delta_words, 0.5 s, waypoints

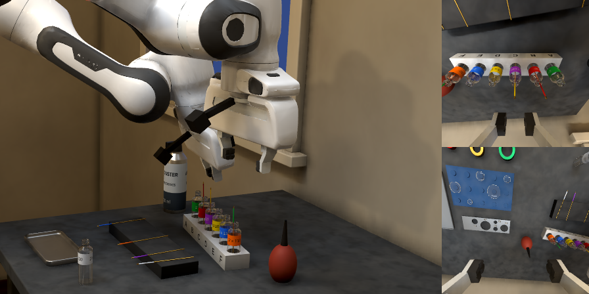R 51 277 1133, 0 100 0, -57 0 82, 80. L 2 382 1432, 25 96 9, -35 0 94, 22. Camera 1382, 1 22 97, 100 -4 0

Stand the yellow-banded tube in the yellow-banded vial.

R right 0 L left 4 down 37 near 2
